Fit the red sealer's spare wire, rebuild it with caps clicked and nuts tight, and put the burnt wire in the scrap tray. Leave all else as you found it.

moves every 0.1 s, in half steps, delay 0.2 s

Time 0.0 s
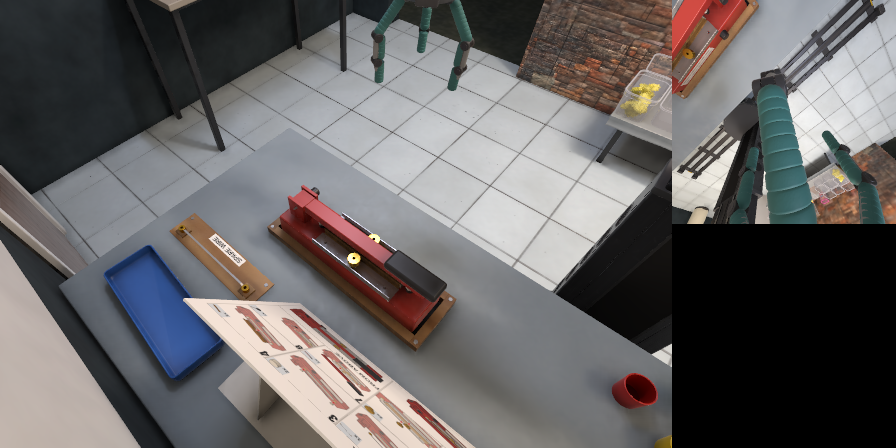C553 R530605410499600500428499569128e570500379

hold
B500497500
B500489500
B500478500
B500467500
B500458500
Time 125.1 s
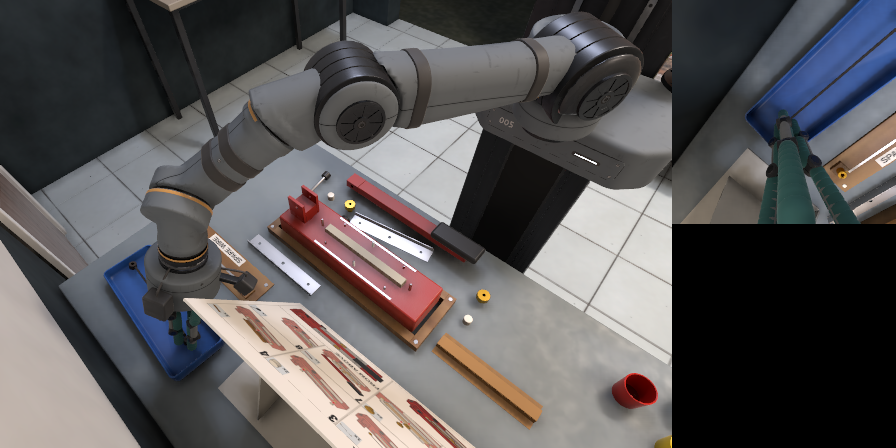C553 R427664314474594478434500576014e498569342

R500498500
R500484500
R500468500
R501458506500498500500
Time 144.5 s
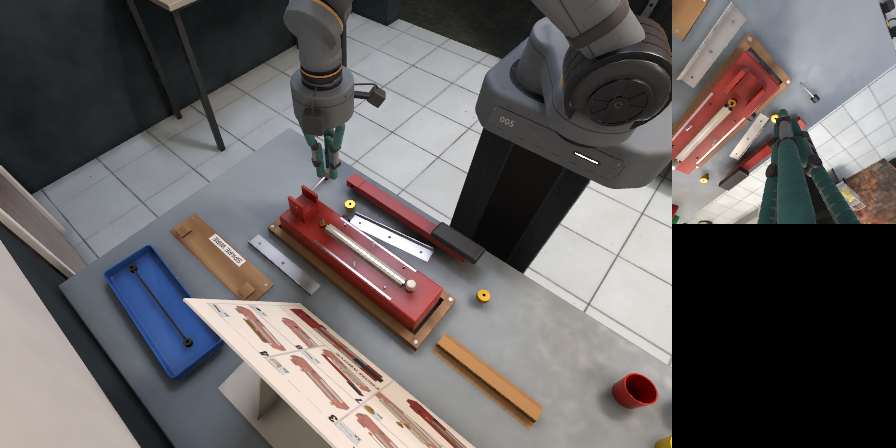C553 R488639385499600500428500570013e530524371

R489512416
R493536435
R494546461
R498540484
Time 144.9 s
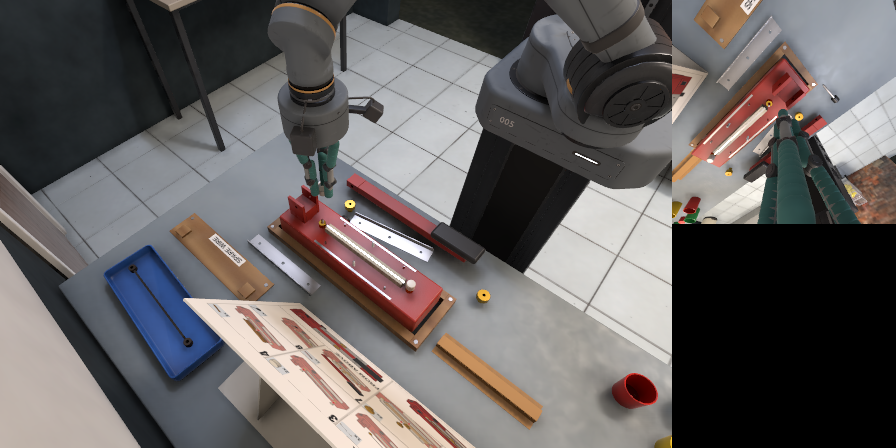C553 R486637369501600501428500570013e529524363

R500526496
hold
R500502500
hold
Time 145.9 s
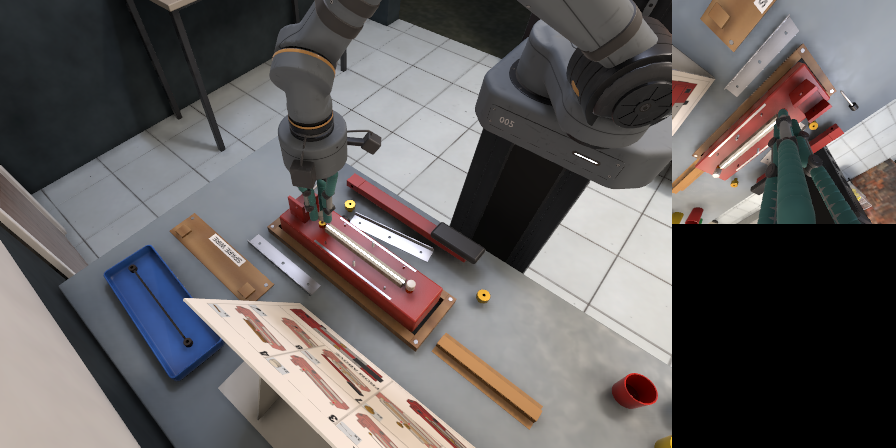C553 R485646364500600500428500569013e526529360

R500510500
R500510500
R500512500
R500512500
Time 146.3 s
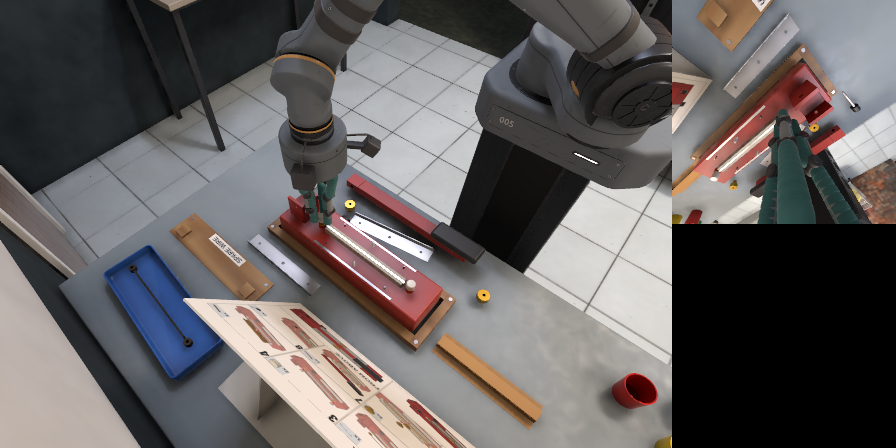C553 R485648364500600500428500570013e525531361

R500512500
R500514500
hold
hold
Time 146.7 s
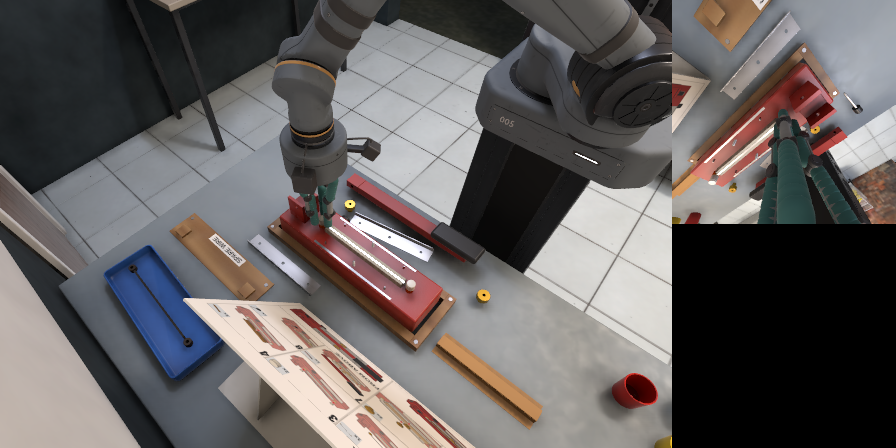C553 R485650365500600500428500570013e524532361

R500508500
R500504500500500498510
R500502500
hold
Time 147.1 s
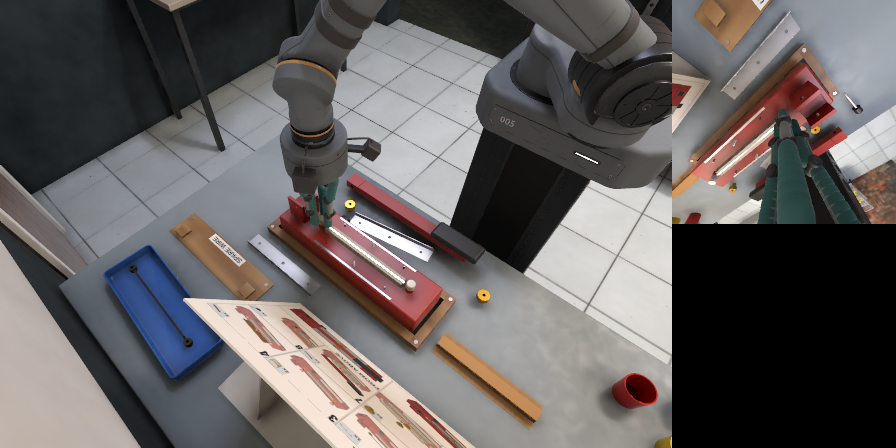C553 R485650365500600500428500570013e524532361

hold
R500496500
R502484496
R509472491500498500500
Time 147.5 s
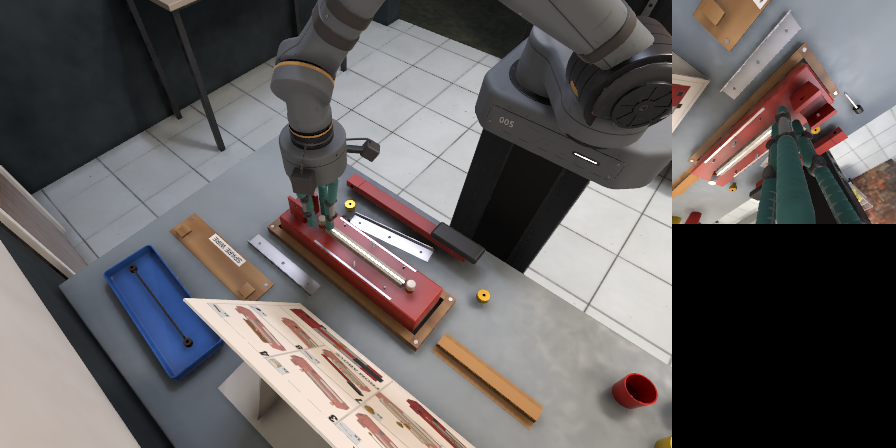C553 R485650365501600500428501570024e524532361

R531470469500496500500
R554476445500494500518
R572488425500490500500e563480454
R581498418502488500500
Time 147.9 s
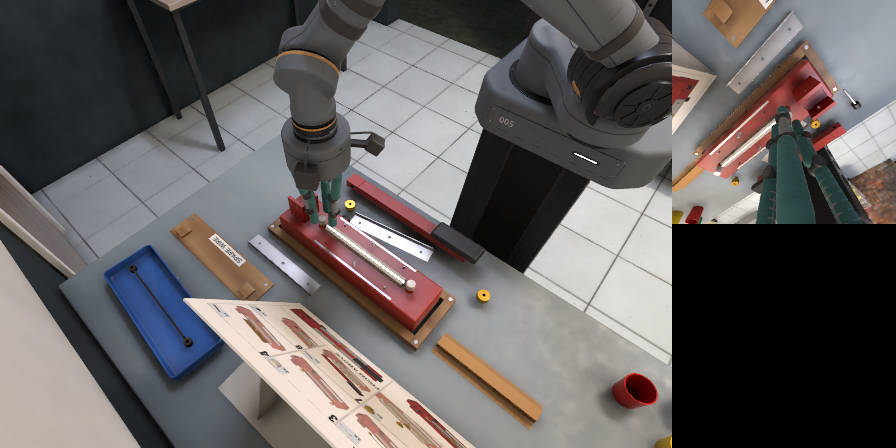C553 R488645362500600499427501569023e528528359

R585502414502484500500
R585502414500482500500
R585502414498478498500
R585502414500476498500
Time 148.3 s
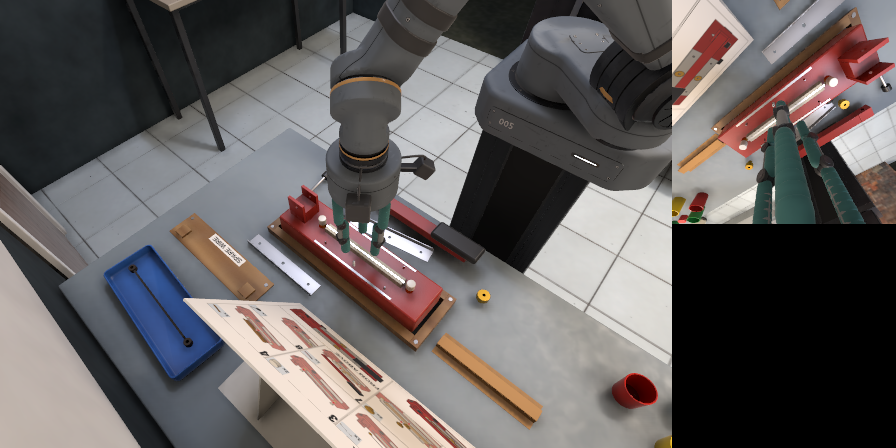C553 R504644344499600500421499562041e542524349

R583502414500476500500
R583504414500476500500
R583510416498476498500
R583516416498478498500e553516453
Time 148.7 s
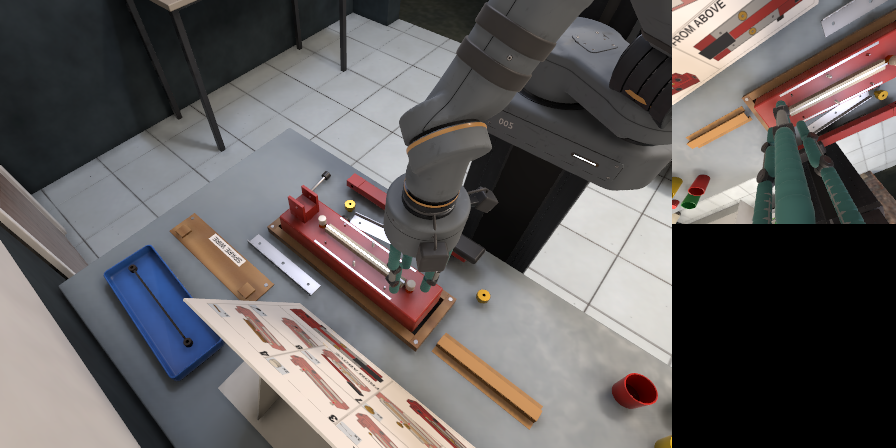C553 R523644325499600500412499547041e554522338

R576526421500482498500
R569534431500484500500
R552544447498486500500
R534550463498488500500
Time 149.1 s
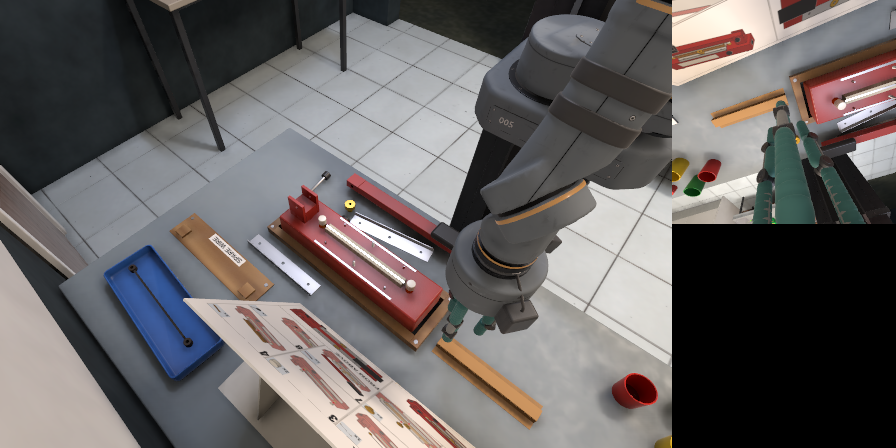C553 R540648307500600501405500533041e566525327

R518544480
R507532491498496500500
R502516498
hold
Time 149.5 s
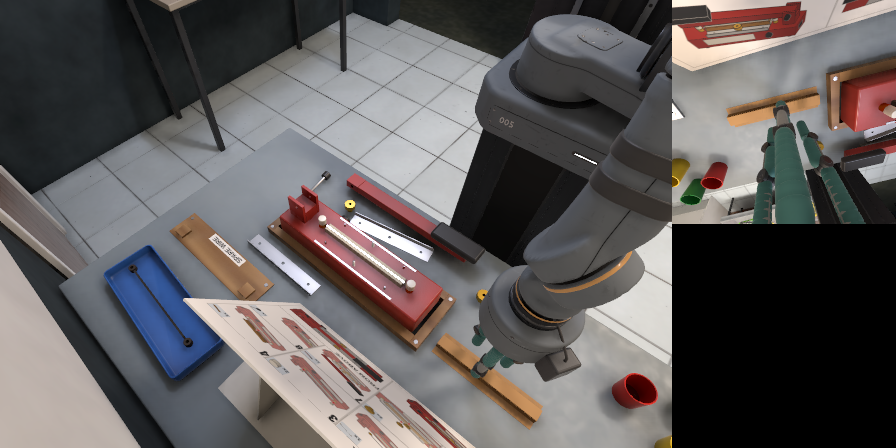C553 R549657299500600501403499525041e569532319

hold
hold
R500508500
R500516500
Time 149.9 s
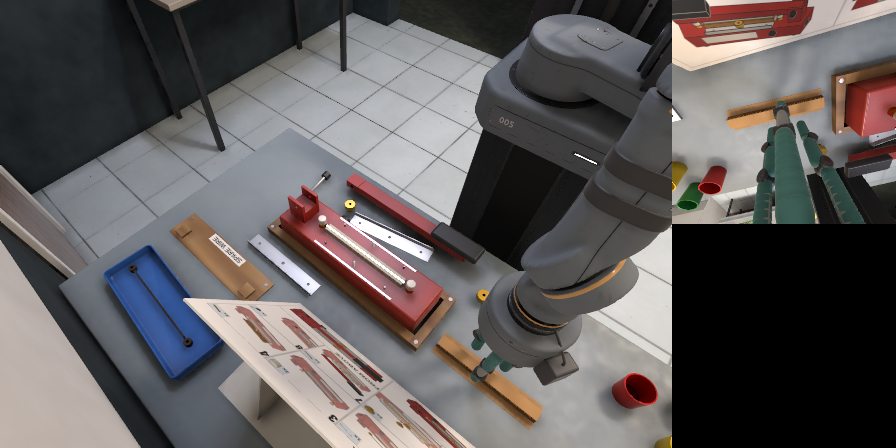C553 R549659298500600500403500524042e568533318

R500520498
R500520498
R500518500
R498512500
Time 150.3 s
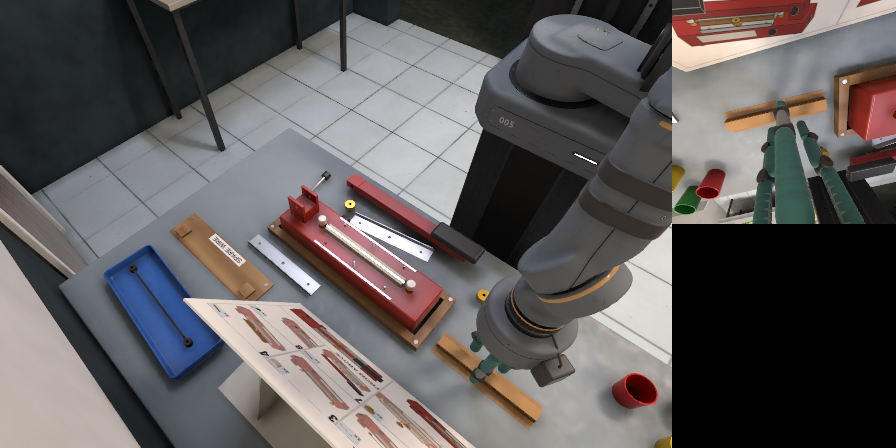C553 R549662298500600500403500524041e567535317

R500508500
R500504500498502500479
hold
R500498500500500500500
